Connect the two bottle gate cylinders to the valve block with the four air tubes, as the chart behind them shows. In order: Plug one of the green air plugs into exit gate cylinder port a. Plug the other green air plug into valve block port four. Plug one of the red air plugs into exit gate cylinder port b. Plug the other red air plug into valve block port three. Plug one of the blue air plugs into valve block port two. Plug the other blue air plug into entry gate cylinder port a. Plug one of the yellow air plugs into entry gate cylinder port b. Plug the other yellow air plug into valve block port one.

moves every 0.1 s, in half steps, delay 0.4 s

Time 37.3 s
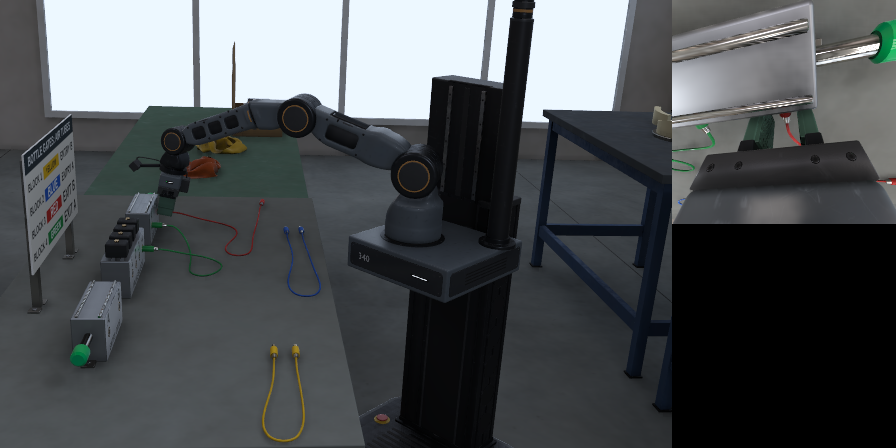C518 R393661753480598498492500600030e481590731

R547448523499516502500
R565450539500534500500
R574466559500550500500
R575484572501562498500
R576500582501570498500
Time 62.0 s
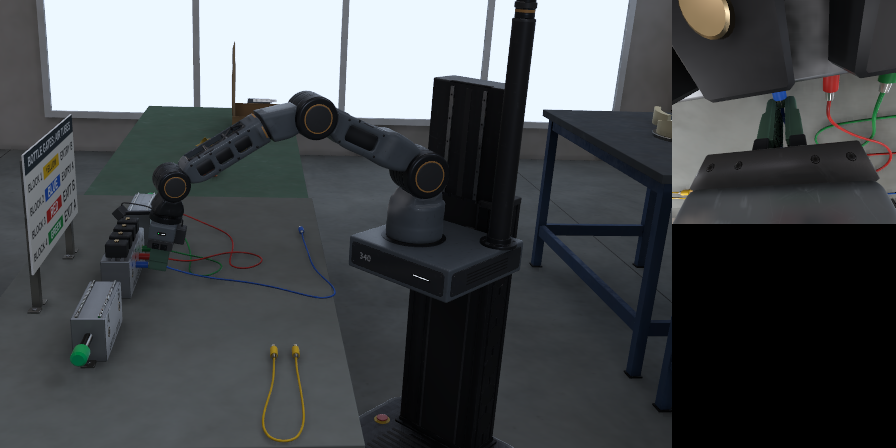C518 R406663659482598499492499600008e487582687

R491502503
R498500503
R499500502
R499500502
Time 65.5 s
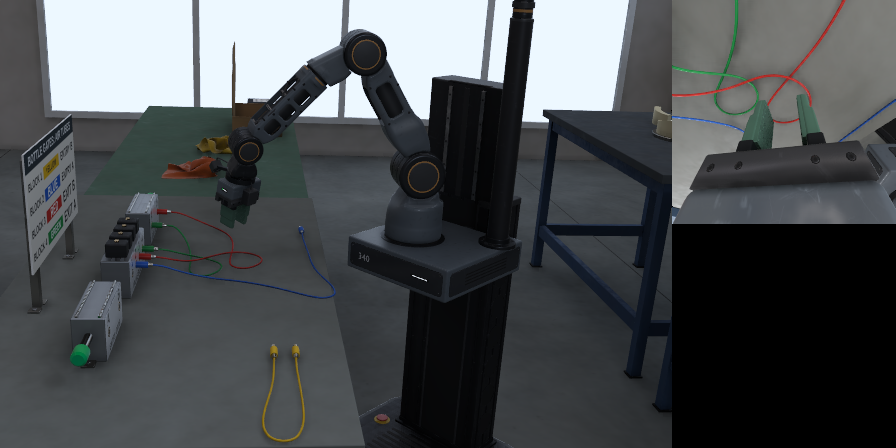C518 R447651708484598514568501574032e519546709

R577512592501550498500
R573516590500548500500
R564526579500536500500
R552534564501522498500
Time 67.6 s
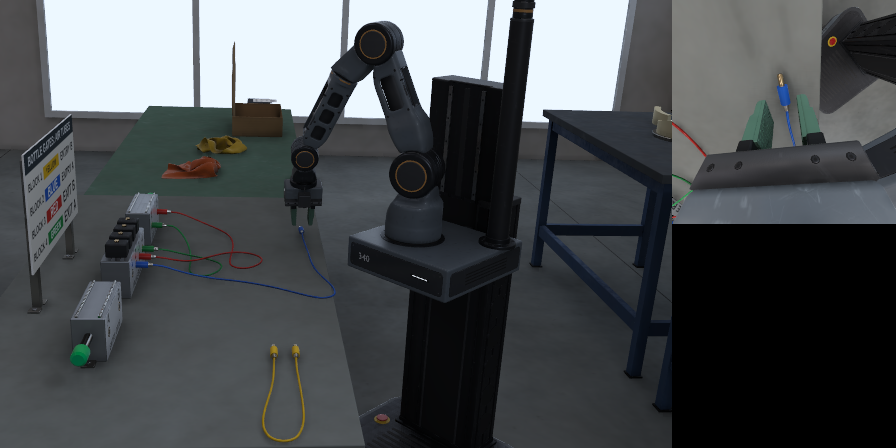C518 R483665750498598520599500513032e526544723

R500506500
R501502498500500500500
R500500500
R500500500500500500468
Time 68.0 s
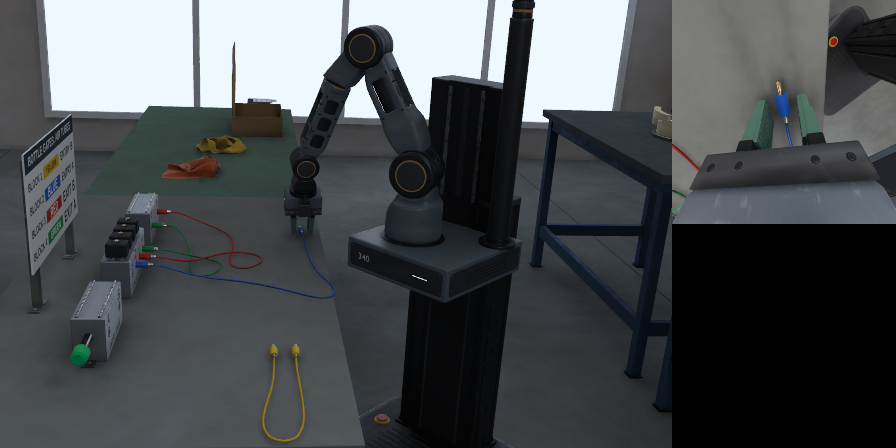C518 R483671751497598521599500513032e520547725

hold
hold
hold
hold
hold
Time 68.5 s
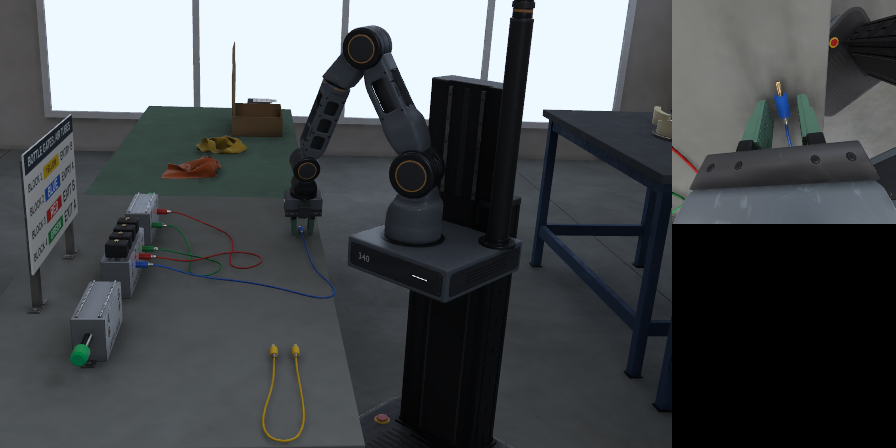C518 R483671750497598521599500514032e519547725

hold
hold
hold
hold
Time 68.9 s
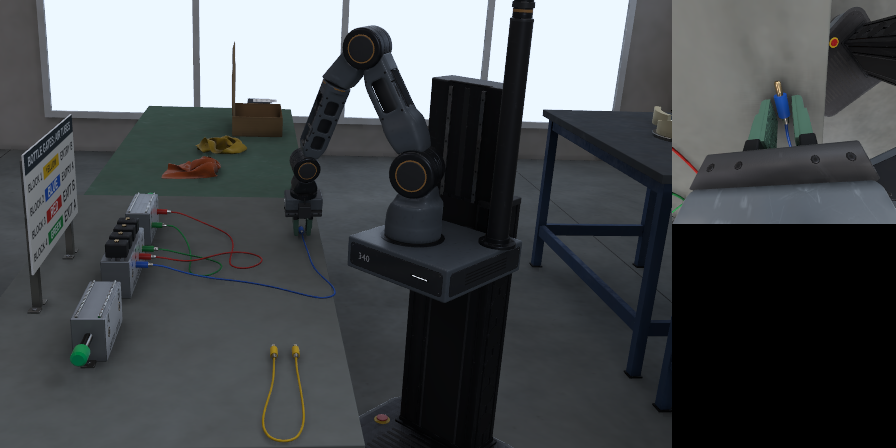C518 R483671750497598521599500514017e519547725

R500484500
R500468500
R497450501500496500500
R492440502500490500500
R481440504500480500500
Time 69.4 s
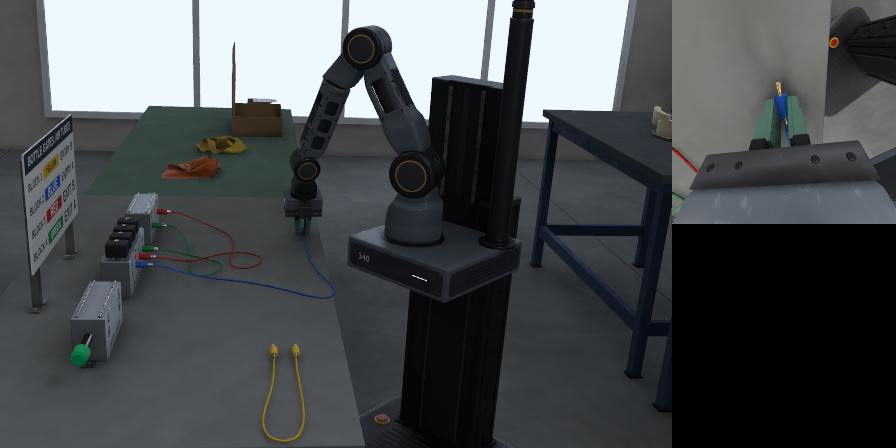C518 R483671750497598521599500514013e519547725

R471448508498474499500
R457460511498470499500
R451472514500470500500
R451484514500472500500
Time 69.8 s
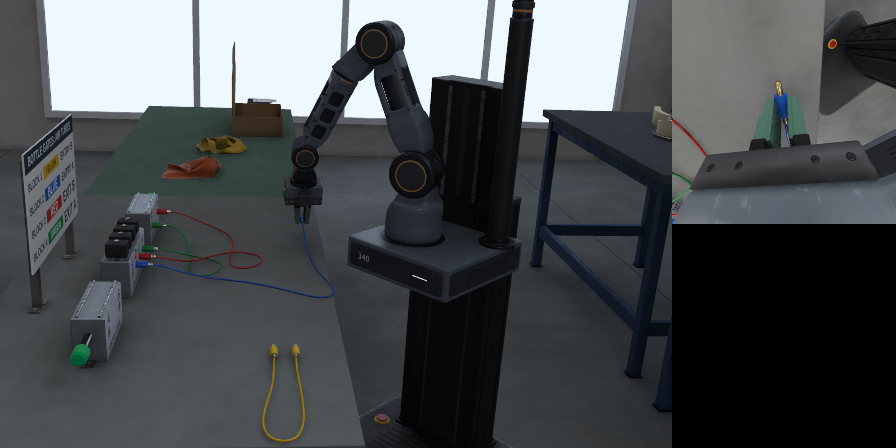C518 R482662751496598521599500517013e528543722

R456492512500478500500
R466496509500484500500
R478500505499488502500
R489500502
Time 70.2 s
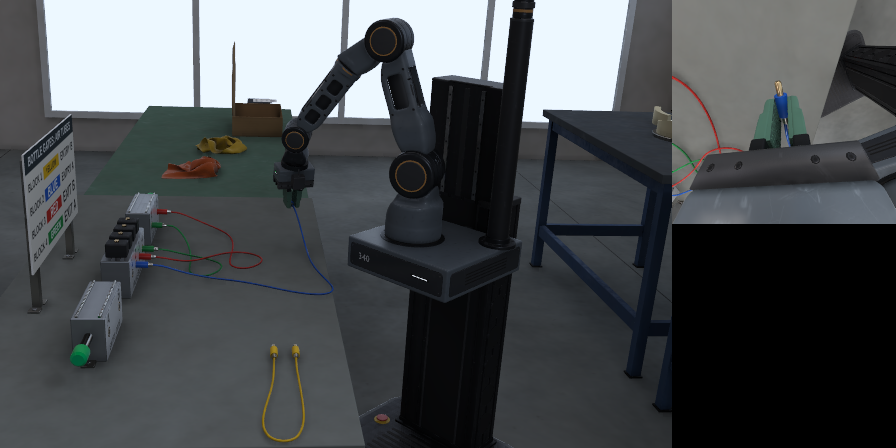C518 R474653753493598519593500537013e531542721

hold
hold
hold
B501500502
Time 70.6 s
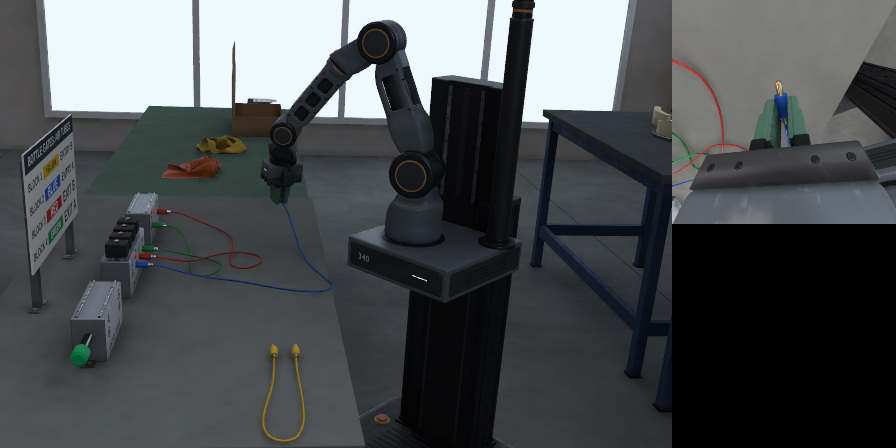C518 R467651755490598518587500549013e527543723

B504500509
B509500521
B514500533
R499500497 B519501544
R499500497 B523501553
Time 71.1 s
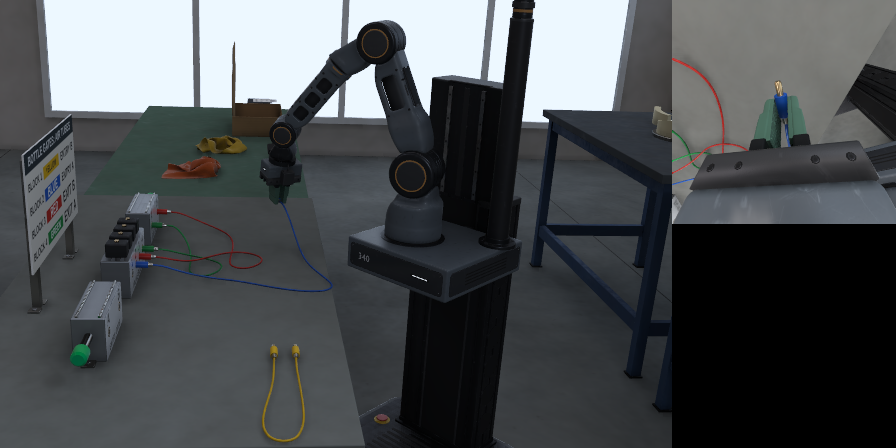C518 R466651755489598518587500550013e527543723

B527501560
B530502566
B533502573
R499500497 B534503578
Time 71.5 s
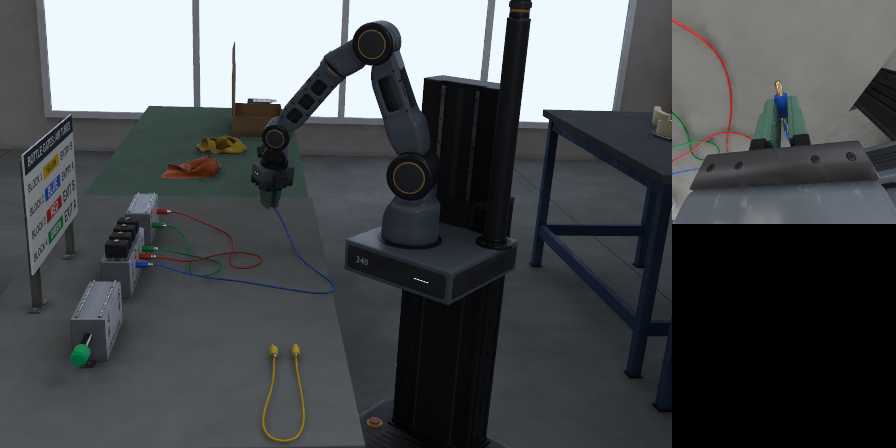C518 R460651742488598517582500557013e524543715

B535503580
B536503581
B537503579
B536503578
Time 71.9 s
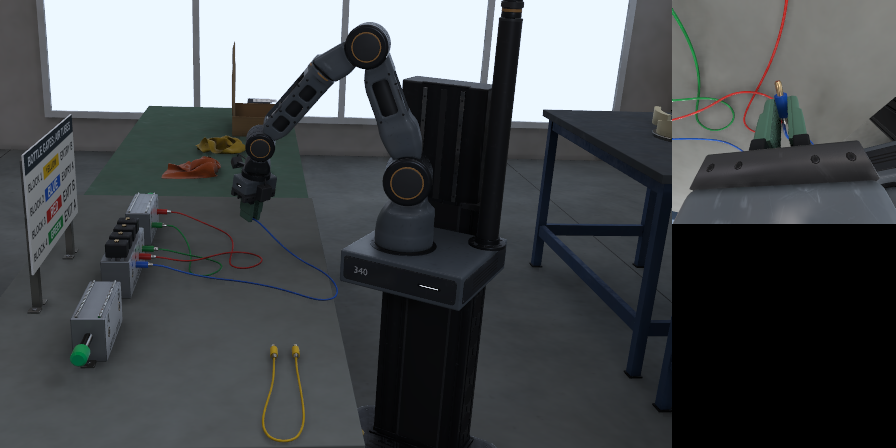C518 R451651712485598514570500572013e518543698

B534503576
B532502570
B529502563
B526502557
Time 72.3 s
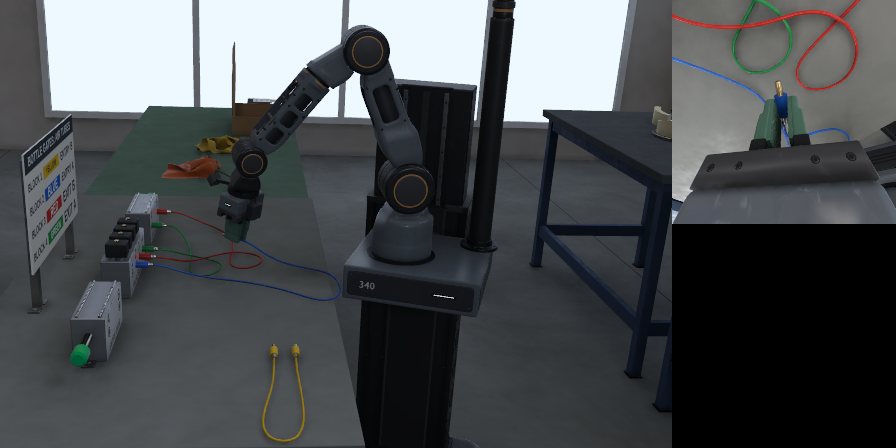C518 R447652673482598510551500586013e516543676

B522502550
R499498502 B518501539
B513501528
B509501518
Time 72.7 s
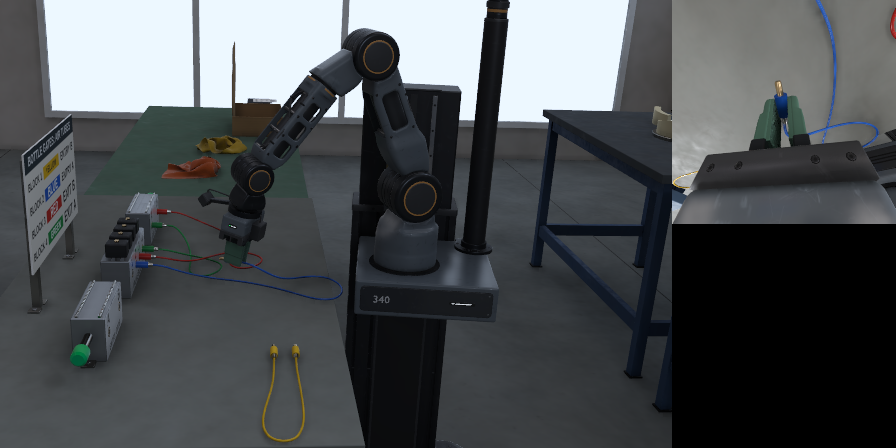C518 R452652639480598506531500595013e518543656

R501500503 B504501509
hold
hold
R499500502
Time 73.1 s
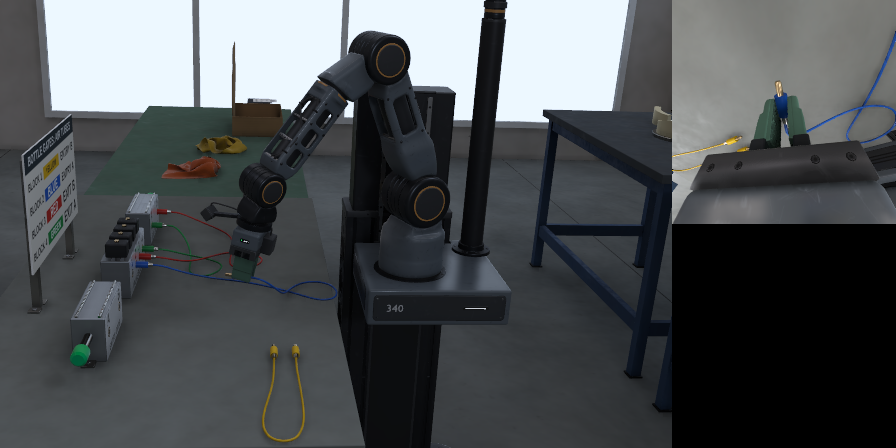C518 R458651620480598504519500598013e522543645

hold
hold
R488500485500498500500 B500500500
R476502468500496500500
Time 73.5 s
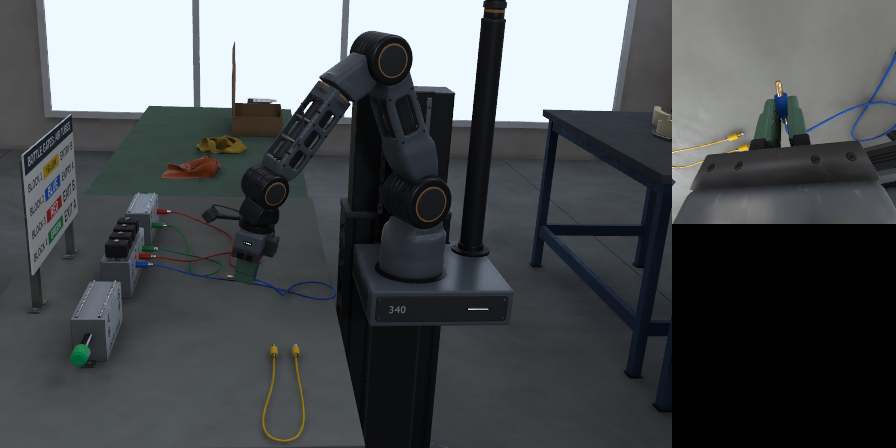C518 R458651618480598503518500598013e522543644

R460504448500492500500
R449504432500488500500
R439506421500486500500
R434506415500486500500
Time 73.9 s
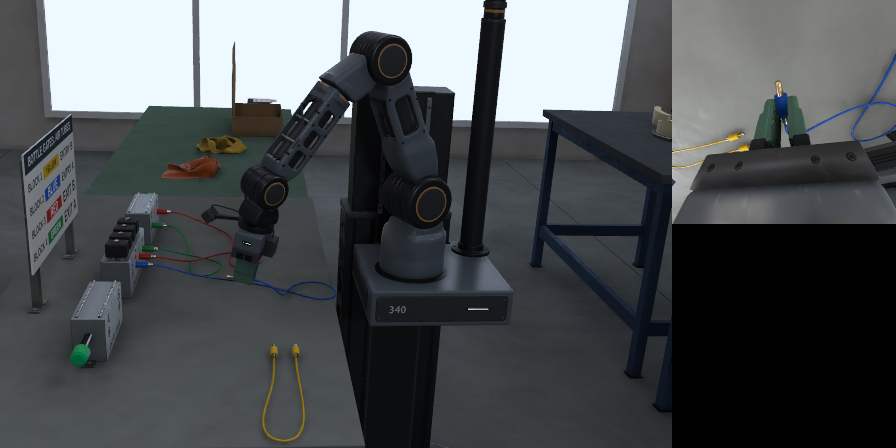C518 R458651617480598503517500599013e521544643

R432506414499484502500
R430508412499484502500
R427512418499486502500
R424518425497486501500
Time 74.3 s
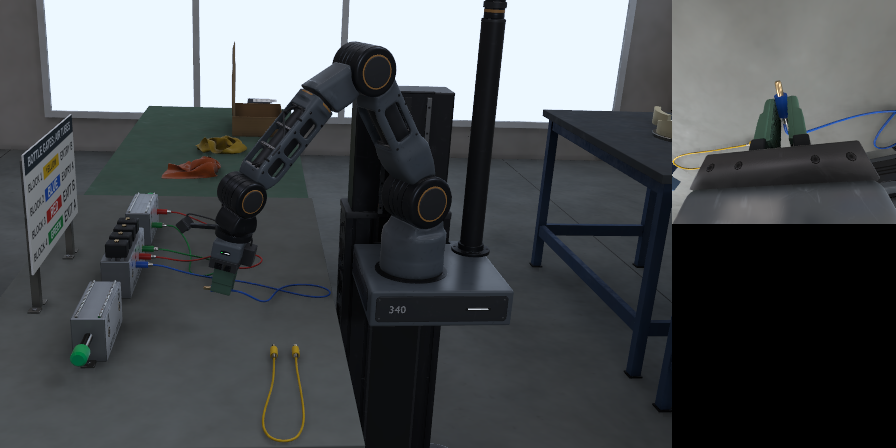C518 R447652603480598502510500600013e513549636

R426524441497488501500
R434528458500492500500
R450526475
R465518487
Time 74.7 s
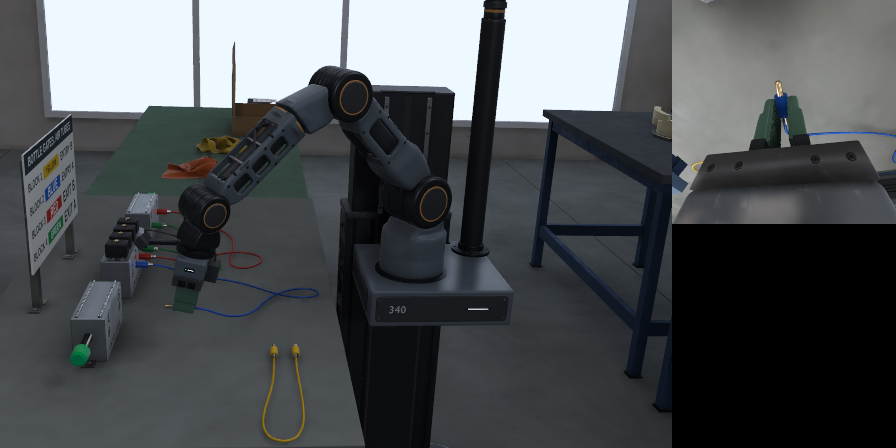C518 R432654585479598500499500600013e501561625

R480510494
R489506498
hold
hold
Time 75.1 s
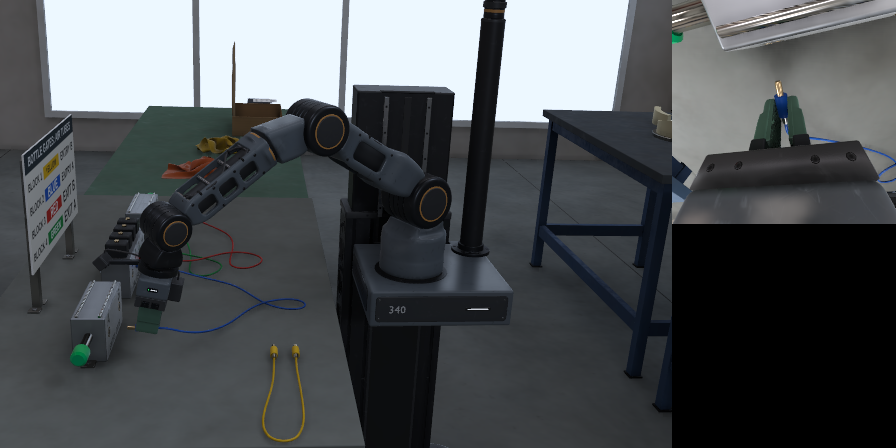C518 R418660575480598499492500600013e492575619

R500500500
hold
hold
hold
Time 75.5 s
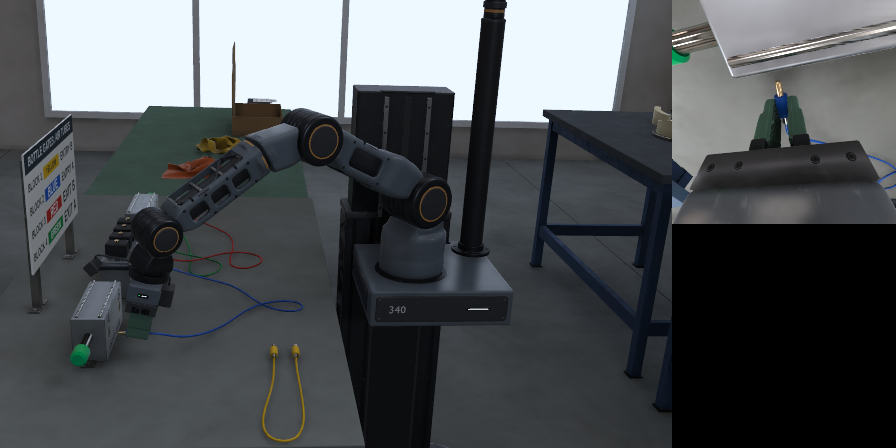C518 R415661575480598498492500600013e490578618

hold
R493500503
R486500507
R483502508
R482502505
R483500501
R484500499
R482500498
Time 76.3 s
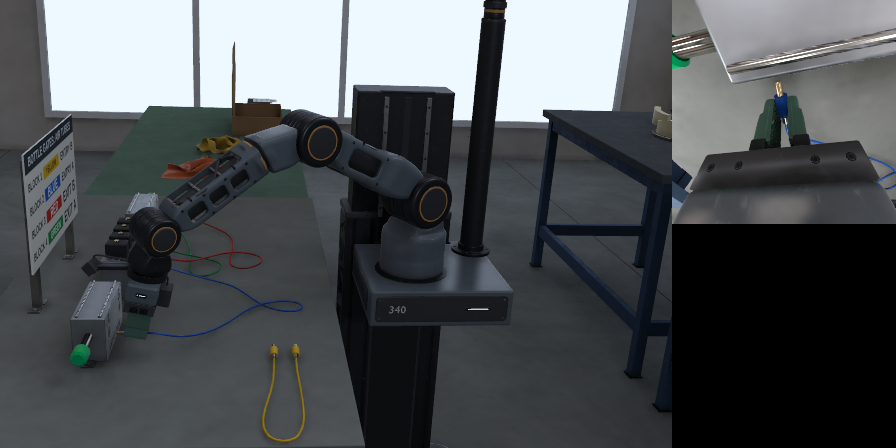C518 R414661575480598499492500600013e489579618

R481500500
R475502498499500502500
R473502497
R466502497
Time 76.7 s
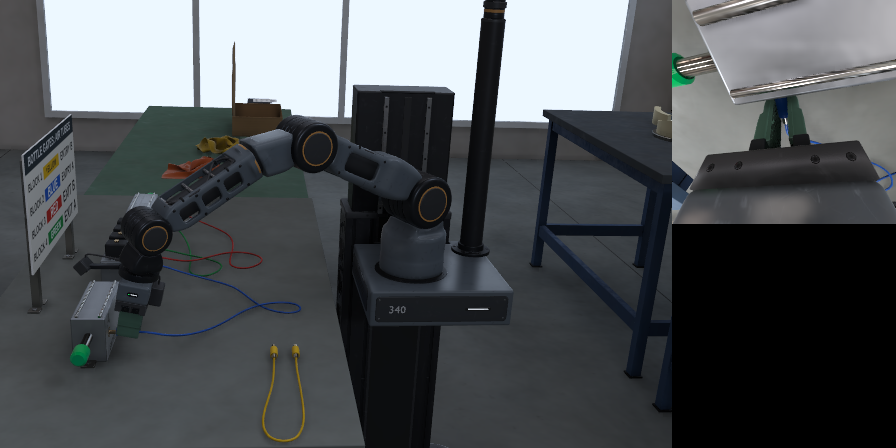C518 R410661576480598498492500600013e487582618

R457502496
R464502496
hold
R476500497
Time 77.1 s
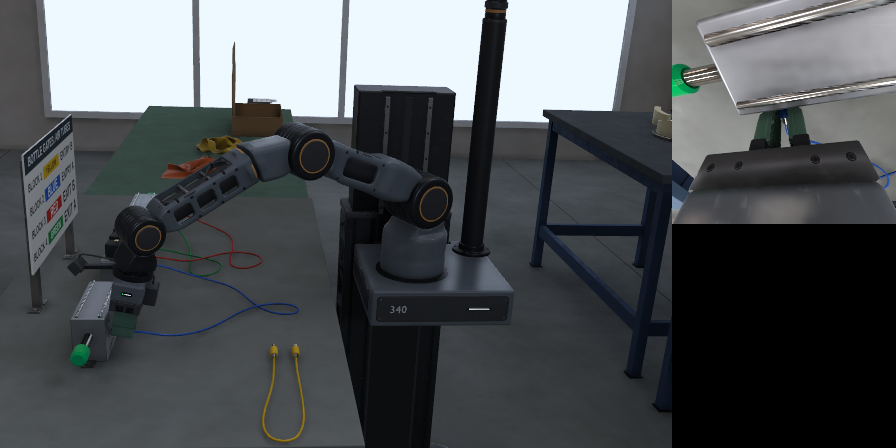C518 R408661576481598499493500600013e485586618

R487500499
R496500500
R502500501
R503500502
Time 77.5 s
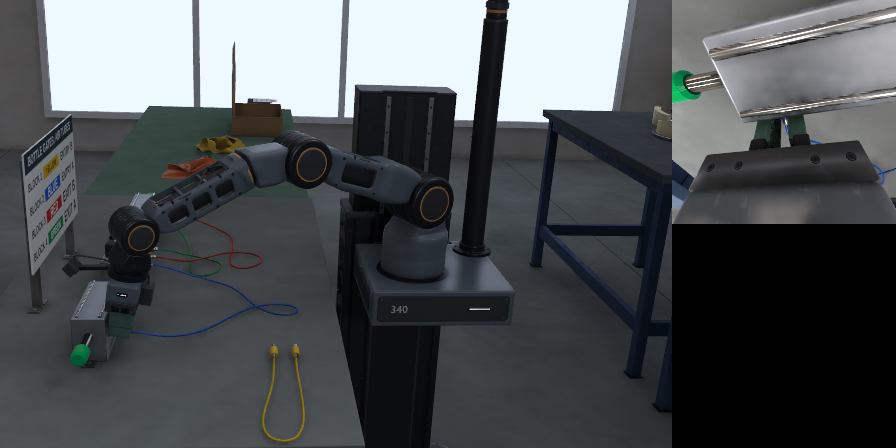C518 R407661576483598499492499600013e484589618

R503498502
R503498502
R504498500
R502498501
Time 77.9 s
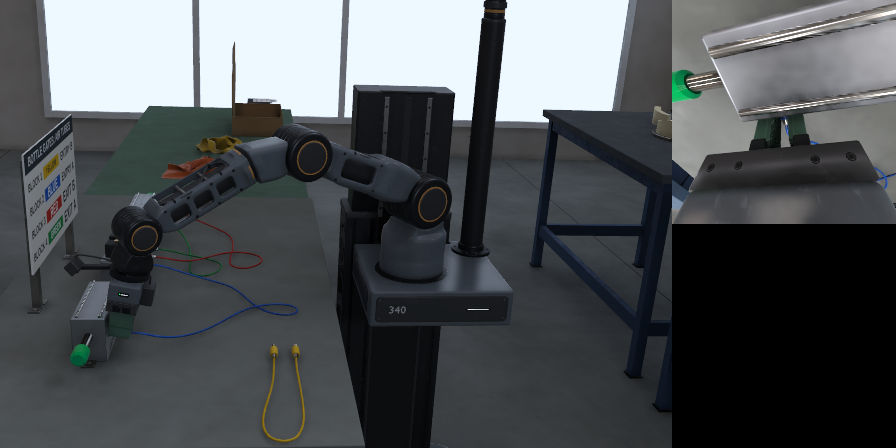C518 R407662576480598498492501600013e485586618

R491498499
R478498498
R466498497
R457500496
R457500494
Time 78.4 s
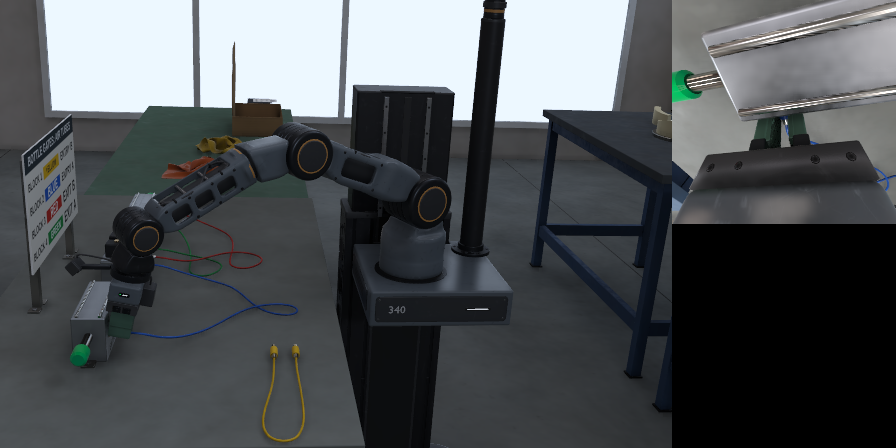C518 R407662576480598498492500600013e485585618

R458500495
R492508497500500500500 B500500500
hold
R492508497500500500500
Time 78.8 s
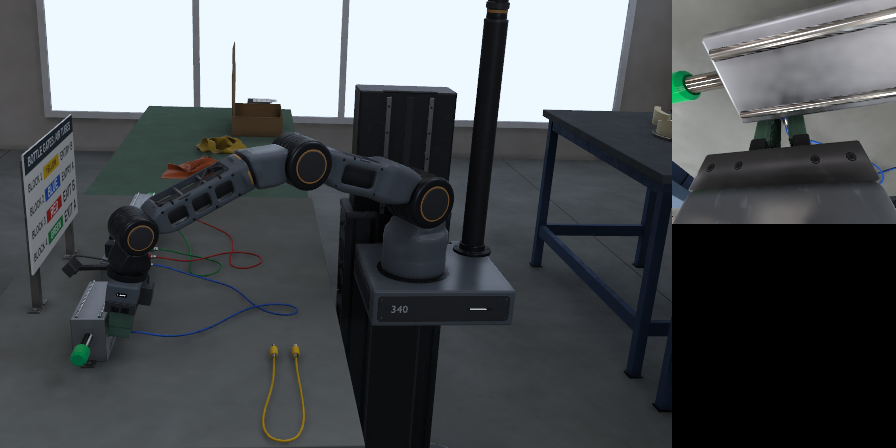C518 R407661576483599500492499600013e484590617

hold
hold
R491506499
R494506498
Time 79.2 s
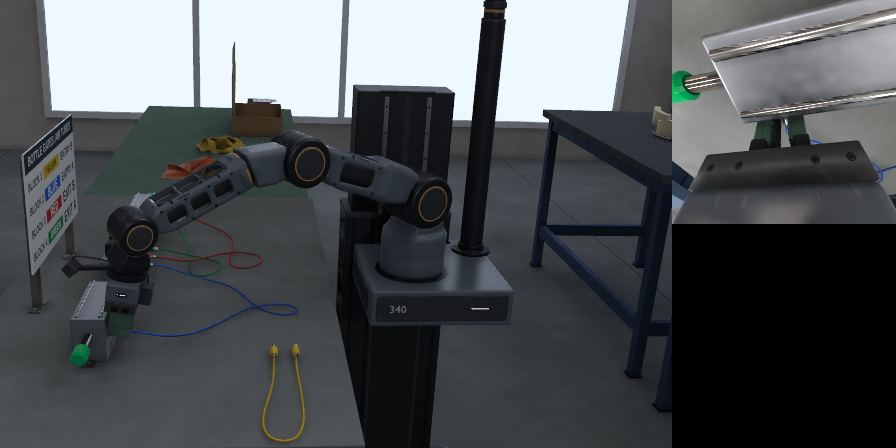C518 R407661576484599500492498600013e484589618

R497504498
R498504499
R499504502500500500517
hold
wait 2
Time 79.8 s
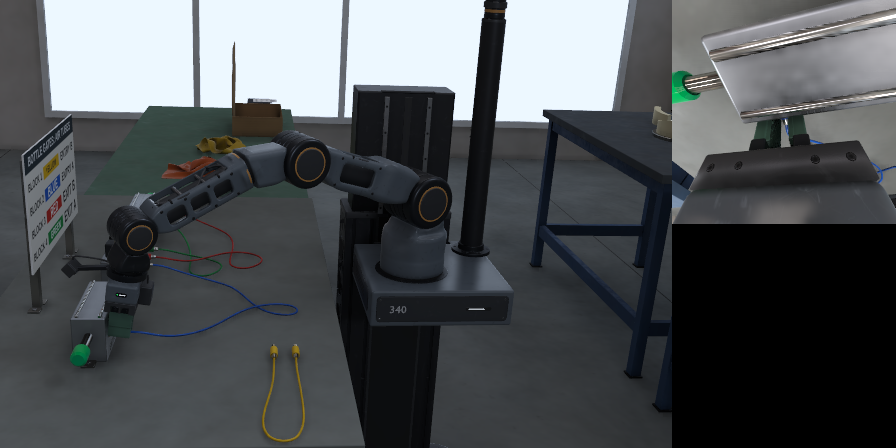C518 R407661576484599500492498600013e484589618

hold
hold
R499500497
hold
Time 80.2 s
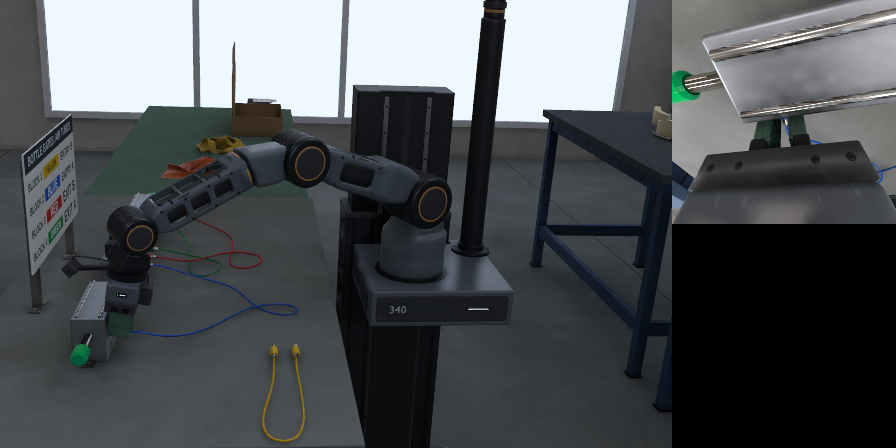C518 R407662576484599500492498600021e484589618

hold
R510484499
R525466502500502500500
R547452504500514500500
R566452504499530502500
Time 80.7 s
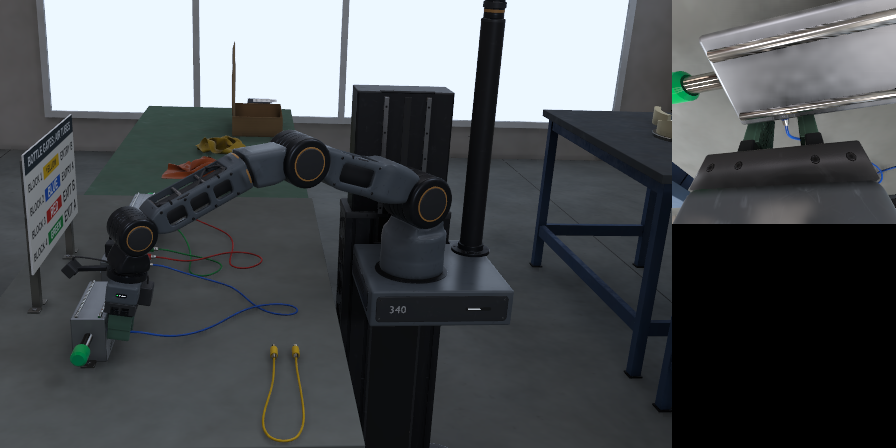C518 R407662576484599500492498600030e484589618

R581466504501548503500
R588482504502560501500
R589496502502566501500
R590504503501568503500
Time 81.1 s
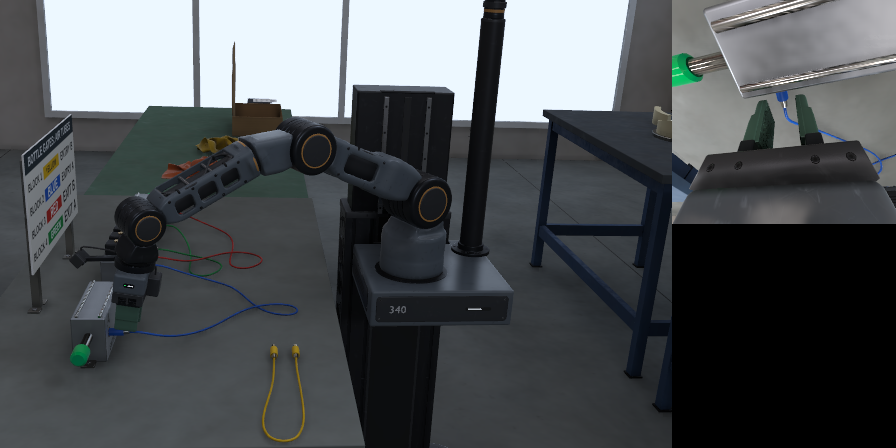C518 R412656576484599501496499600030e488581619

R590508503501568503500
R590508503502568501500
R590508501502566501500
R590510501502566501500
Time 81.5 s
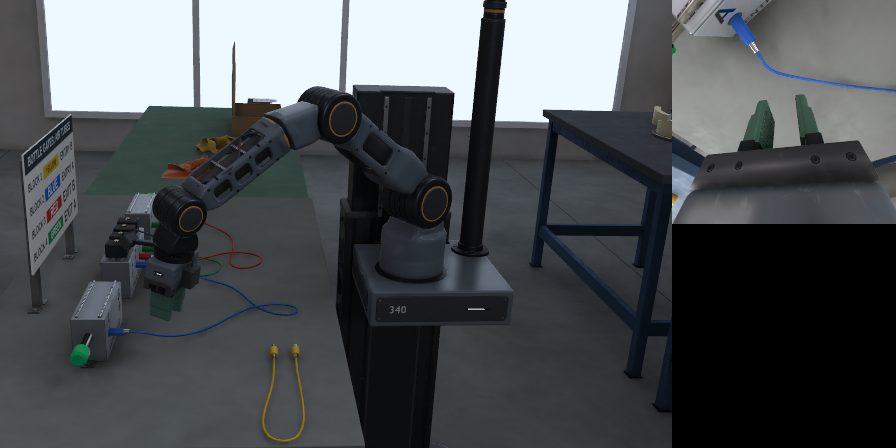C518 R430651576484598507536499593030e499567619

R590514503502568501500
R586518503502566501500
R577526502502560501500
R564530501502550501500
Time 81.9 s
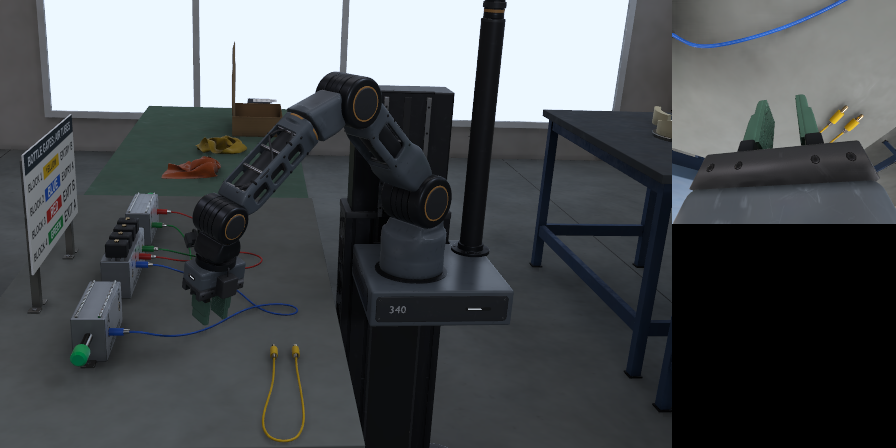C518 R449653577488598515576500565030e508560619

R545532500502530501500
R529530499500514500500
R514522500
R507510500
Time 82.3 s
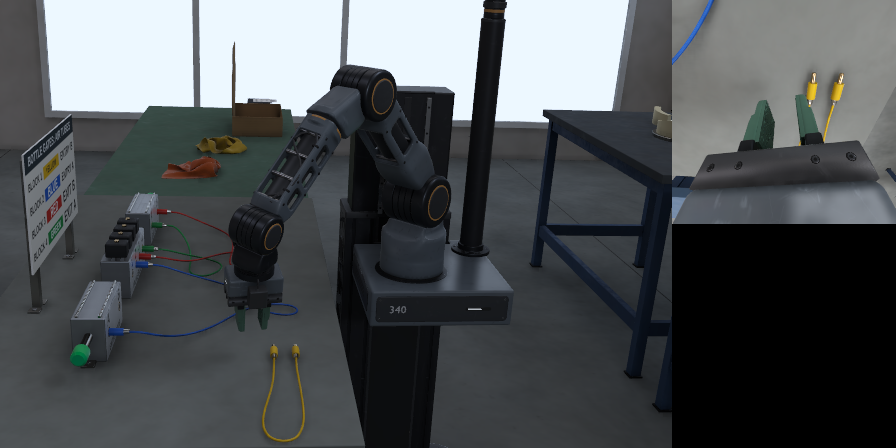C518 R468657577495598520597500523030e514557618

R503504499
hold
R500502500
hold
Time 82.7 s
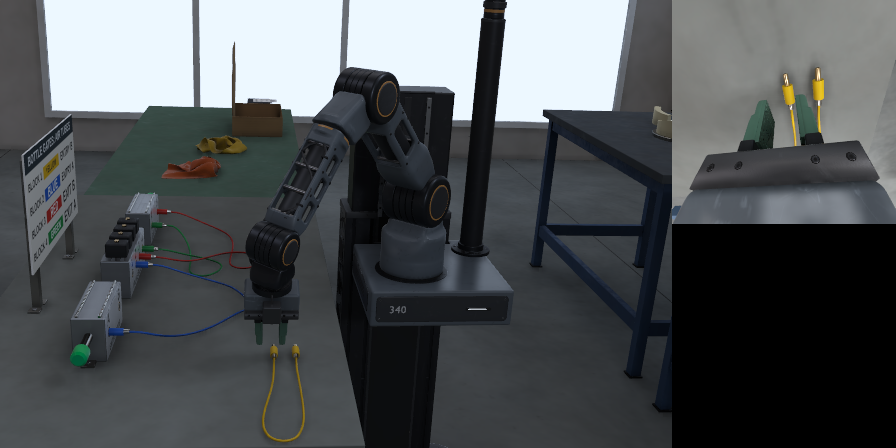C518 R475663577498598521600501508030e515558616

hold
hold
hold
R506512499
R508524498
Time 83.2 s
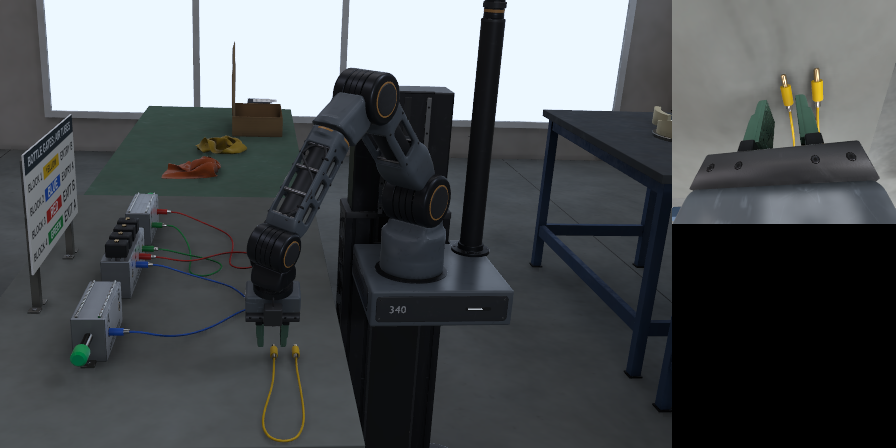C518 R475664577498598521600501508030e515558616

R506532499501498498500
R502530501
R500522500
R502514501
R500508500
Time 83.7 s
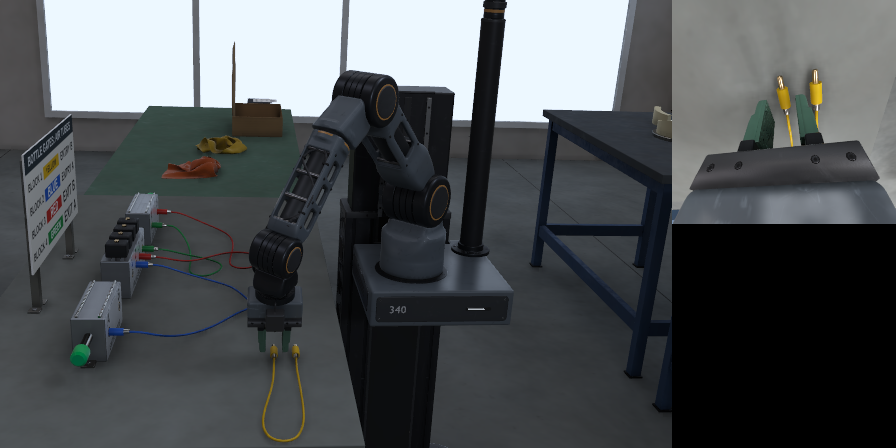C518 R476667577498598521600500509030e515559614

hold
R500502500
R500502500500500500471
hold
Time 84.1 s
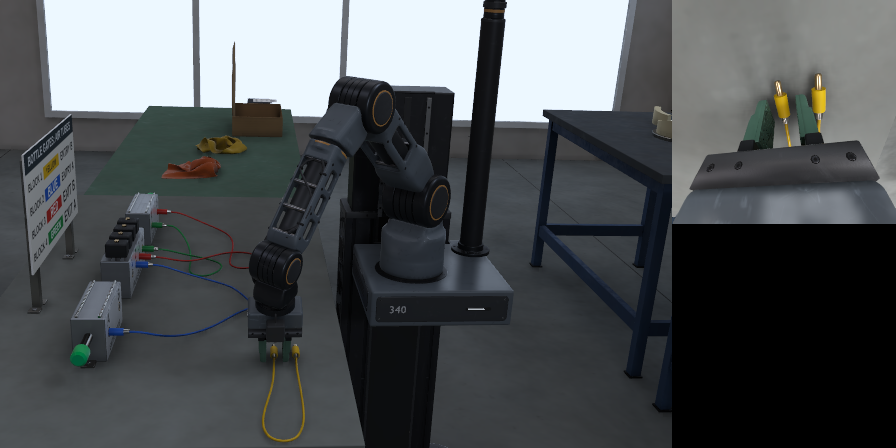C518 R476671577498598521600500509030e513561612

hold
hold
hold
hold
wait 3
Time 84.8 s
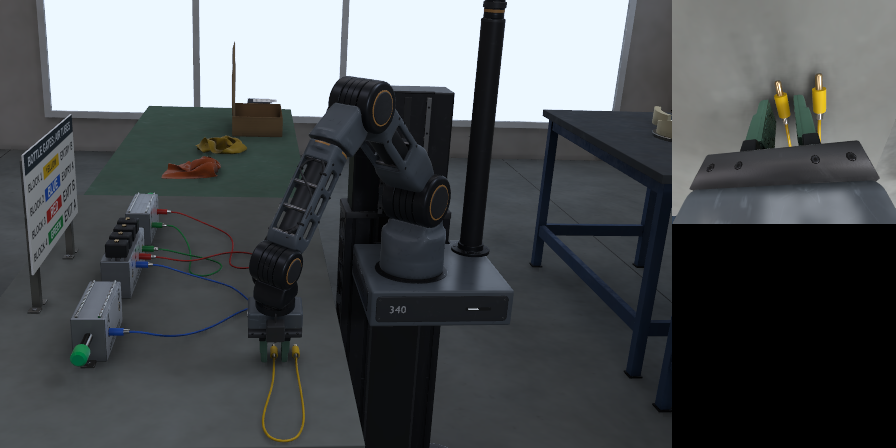C518 R476671577498598520600500509021e513561612

hold
R500482500
R499458502501496498500
R487434506500478500500
R472426513500458500500
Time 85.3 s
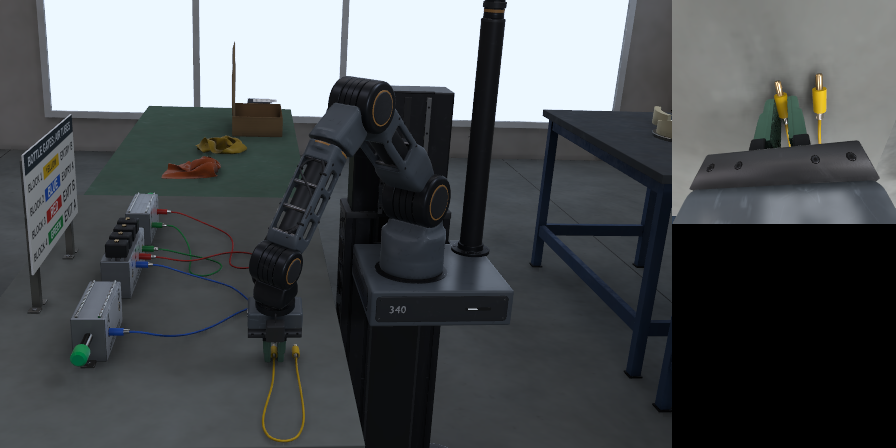C518 R476671577498598520600500509013e513561612

R449438524500442500500
R426458533500436500500
R413478539500434500500
R412492541500434500500
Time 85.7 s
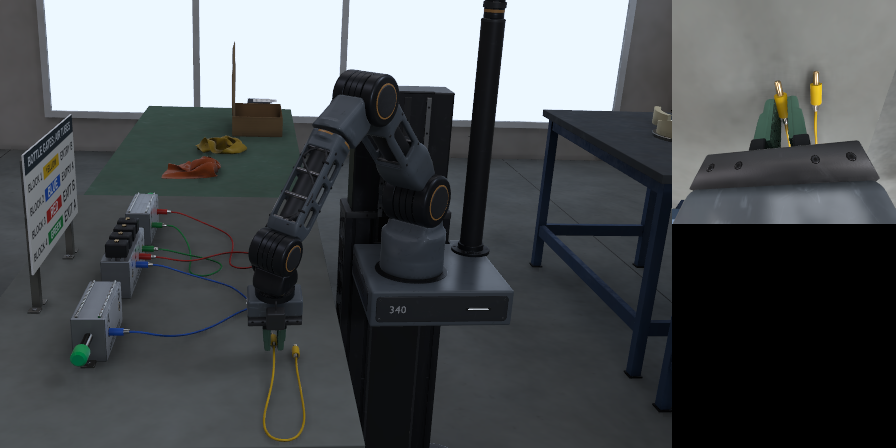C518 R475663577497598520599500516013e515557616

R411500543500434500500
R409502542500432500500
R410504540500432500500
R411506538500434500500
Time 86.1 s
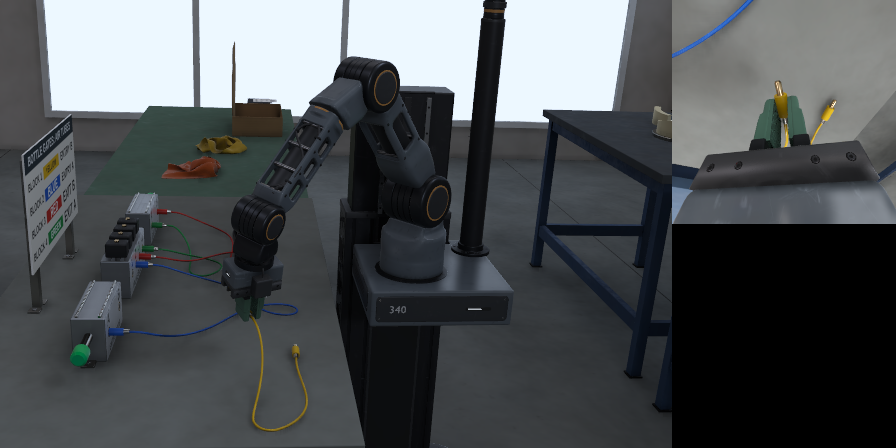C518 R459653585487598516578500562013e513554625

R411510535500434500500
R410514533499434502500
R416522524499446502500
R425526516500462500500
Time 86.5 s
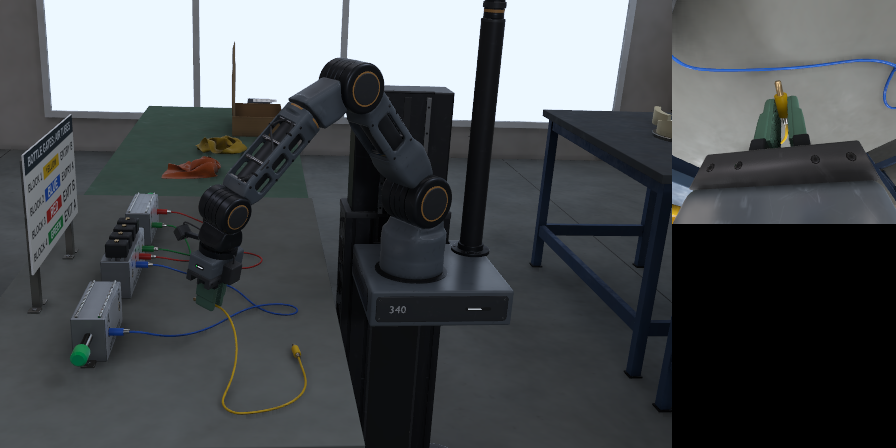C518 R440654594481598508539500592013e505556629

R444524507500478500500
R462520504
R480512501
R488506500
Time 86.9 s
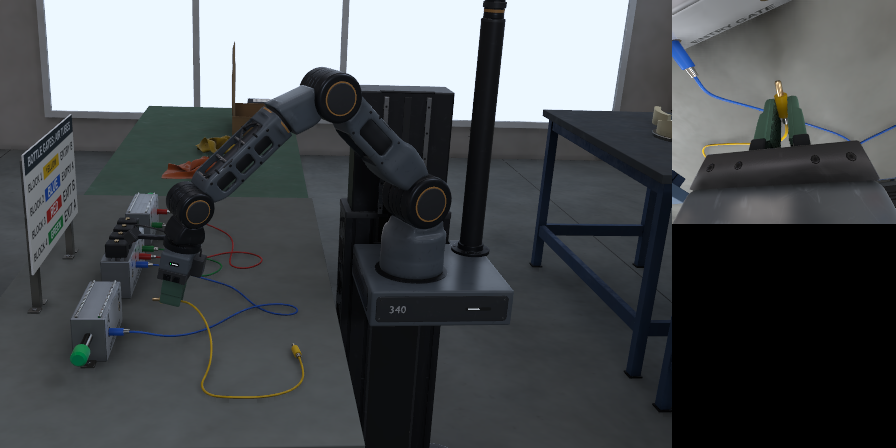C518 R423657600479598500501500600013e497561631

R496502500
R497502501
hold
hold
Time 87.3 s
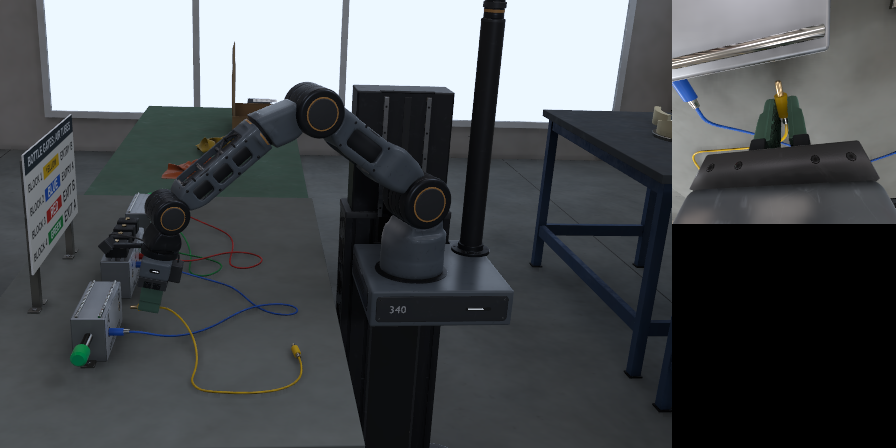C518 R414661602479598498492500600013e490568631

hold
hold
hold
R495500504
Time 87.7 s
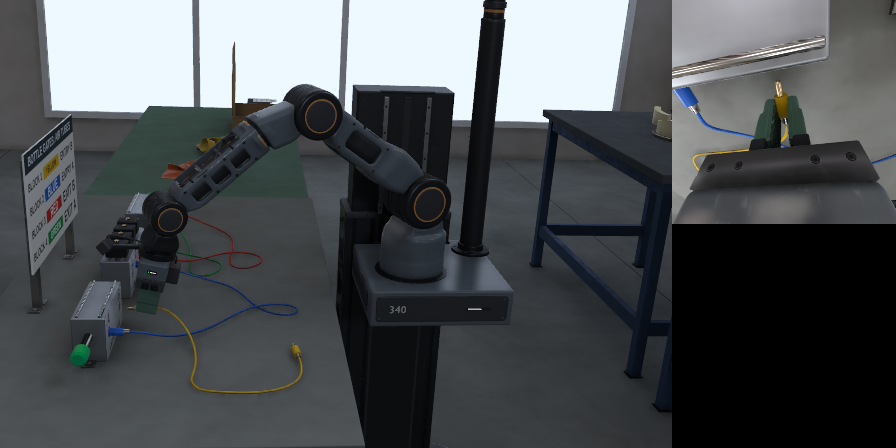C518 R413662602479598498492500600013e490569631

R487500509
R483500508
R482500505
R483498504
R483500501
R482500498
R481500497
